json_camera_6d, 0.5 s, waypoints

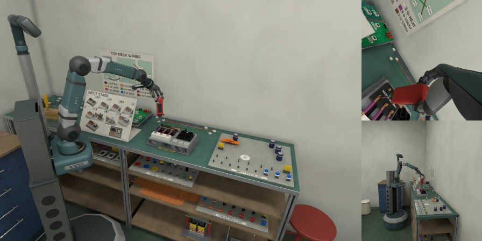R -146 -130 1538, 33 89 31, 35 -42 83, 38, tips 8 17 124, 24 66 125, 6 75 125. Base. Camera 867, 4 -89 -45
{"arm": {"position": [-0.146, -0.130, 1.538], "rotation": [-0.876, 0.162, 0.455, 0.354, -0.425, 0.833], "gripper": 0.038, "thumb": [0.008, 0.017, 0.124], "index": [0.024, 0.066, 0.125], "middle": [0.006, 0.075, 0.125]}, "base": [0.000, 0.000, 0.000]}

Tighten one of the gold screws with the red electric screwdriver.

{"arm": {"position": [-0.148, -0.131, 1.537], "rotation": [-0.884, 0.224, 0.410, 0.299, -0.402, 0.865], "gripper": 0.024, "thumb": [0.024, 0.058, 0.110], "index": [0.021, 0.047, 0.118], "middle": [0.005, 0.053, 0.117]}, "base": [0.000, 0.000, 0.000]}
